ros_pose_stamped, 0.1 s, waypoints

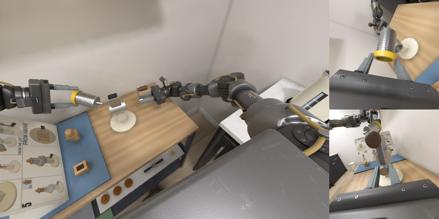R 602 -135 132, 4 100 0, 100 -4 0, 25. L 601 127 273, 15 -85 -50, -26 45 -85, 58. Base. Camera 118 -34 631, 57 -28 -77, -45 -90 0
right_pose: {position: {x: 0.6018, y: -0.1350, z: 0.1323}, orientation: {x: -0.509, y: -0.492, z: -0.509, w: 0.489}}
right_gripper: {position: 0.0251}
left_pose: {position: {x: 0.6008, y: 0.1266, z: 0.2733}, orientation: {x: 0.154, y: -0.851, z: 0.501, w: 0.003}}
left_gripper: {position: 0.0578}
base: {forward: 0.0000, left: 0.0000, turn_left: 0.000}

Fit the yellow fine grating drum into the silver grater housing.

right_pose: {position: {x: 0.6015, y: -0.1354, z: 0.1327}, orientation: {x: -0.511, y: -0.489, z: -0.510, w: 0.490}}
right_gripper: {position: 0.0003}
left_pose: {position: {x: 0.6097, y: 0.1482, z: 0.2117}, orientation: {x: 0.402, y: -0.797, z: 0.399, w: 0.208}}
left_gripper: {position: 0.0479}
base: {forward: 0.0003, left: 0.0000, turn_left: 0.000}
